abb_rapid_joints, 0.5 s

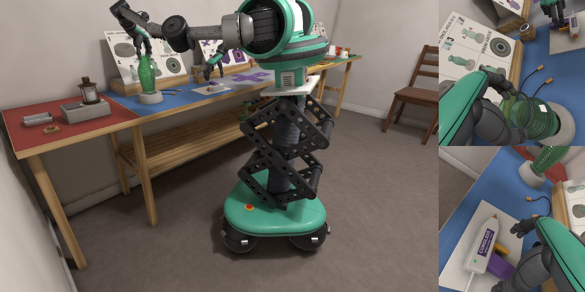R joints 33 57 -25 107 82 -71 -36, 485 -234 823, -1 -1 -100, 46 89 -2, 92, tips 15 -6 124, 24 101 125, 6 101 125, -10 40 66, -21 39 60. L joints 90 16 -43 39 81 -90 -60, 672 133 980, 0 0 -100, -23 97 0, 57, tips 15 -9 124, 24 -81 125, 7 -81 125, -10 -42 56, -22 -42 51. Torso joints 203. Base. Camera -217 1035 1151, 41 -77 -49, -88 -47 0
T_ROB_R: MoveAbsJ [33.4,57.1,-24.5,106.9,82.4,-70.8,-36.2], vmax, fine, tool0;
T_ROB_R: g_MoveTo 92.0;
T_ROB_R: Set_thumb [15.2,-6.3,124.1];
T_ROB_R: Set_index [23.7,100.6,125.4];
T_ROB_R: Set_middle [6.0,100.8,125.3];
T_ROB_R: Set_ring [-10.0,39.7,66.0];
T_ROB_R: Set_little [-21.4,38.9,59.7];
T_ROB_L: MoveAbsJ [90.4,16.0,-42.5,39.0,80.7,-90.3,-59.6], vmax, fine, tool0;
T_ROB_L: g_MoveTo 57.3;
T_ROB_L: Set_thumb [15.2,-9.0,124.4];
T_ROB_L: Set_index [23.8,-81.5,125.3];
T_ROB_L: Set_middle [6.5,-81.2,125.2];
T_ROB_L: Set_ring [-10.4,-42.1,56.0];
T_ROB_L: Set_little [-22.0,-41.8,51.0];
Set_torso [203.2];
Set_base [0.0,0.0,0.0];

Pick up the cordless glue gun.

T_ROB_R: MoveAbsJ [30.3,55.7,-25.7,105.2,80.8,-67.0,-38.6], vmax, fine, tool0;
T_ROB_R: g_MoveTo 78.4;
T_ROB_R: Set_thumb [15.3,2.4,124.3];
T_ROB_R: Set_index [23.6,93.4,125.5];
T_ROB_R: Set_middle [6.0,93.5,125.3];
T_ROB_R: Set_ring [-10.0,39.8,65.9];
T_ROB_R: Set_little [-20.6,39.0,59.5];
T_ROB_L: MoveAbsJ [87.8,16.4,-42.6,40.6,80.1,-88.6,-59.9], vmax, fine, tool0;
T_ROB_L: g_MoveTo 42.7;
T_ROB_L: Set_thumb [16.0,-30.7,121.5];
T_ROB_L: Set_index [22.7,-70.8,124.3];
T_ROB_L: Set_middle [6.5,-69.6,122.5];
T_ROB_L: Set_ring [-10.6,-42.4,55.9];
T_ROB_L: Set_little [-21.5,-41.8,50.9];
